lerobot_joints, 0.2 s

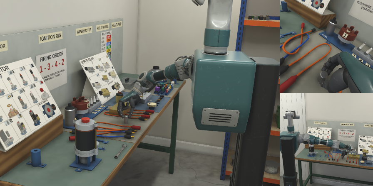R joints 30 76 -52 41 143 -62 -65, 418 -617 40, -5 30 -95, 99 16 0, 16, tips 16 29 124, 24 61 125, 6 58 125, -10 40 59, -21 40 54. Torso joints 785. Base. Camera 158 1017 656, 11 -95 -28, -99 -13 4
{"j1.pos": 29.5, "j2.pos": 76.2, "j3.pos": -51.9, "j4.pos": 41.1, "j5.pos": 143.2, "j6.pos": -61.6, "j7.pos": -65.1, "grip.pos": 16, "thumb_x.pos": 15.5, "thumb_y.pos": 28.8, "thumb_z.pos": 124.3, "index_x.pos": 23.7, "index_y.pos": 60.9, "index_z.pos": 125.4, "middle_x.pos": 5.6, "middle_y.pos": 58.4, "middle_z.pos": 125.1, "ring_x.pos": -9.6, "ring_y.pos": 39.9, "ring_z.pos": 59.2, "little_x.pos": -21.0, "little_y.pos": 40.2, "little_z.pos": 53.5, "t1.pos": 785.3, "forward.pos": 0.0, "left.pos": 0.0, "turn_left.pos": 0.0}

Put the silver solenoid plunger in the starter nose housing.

{"j1.pos": 29.7, "j2.pos": 78.9, "j3.pos": -53.2, "j4.pos": 45.1, "j5.pos": 144.4, "j6.pos": -60.4, "j7.pos": -63.4, "grip.pos": 1, "thumb_x.pos": 16.3, "thumb_y.pos": 42.9, "thumb_z.pos": 120.0, "index_x.pos": 22.7, "index_y.pos": 52.9, "index_z.pos": 123.4, "middle_x.pos": 5.6, "middle_y.pos": 52.4, "middle_z.pos": 123.1, "ring_x.pos": -9.7, "ring_y.pos": 40.5, "ring_z.pos": 57.4, "little_x.pos": -20.9, "little_y.pos": 40.2, "little_z.pos": 51.9, "t1.pos": 785.1, "forward.pos": 0.0, "left.pos": 0.0, "turn_left.pos": 0.0}
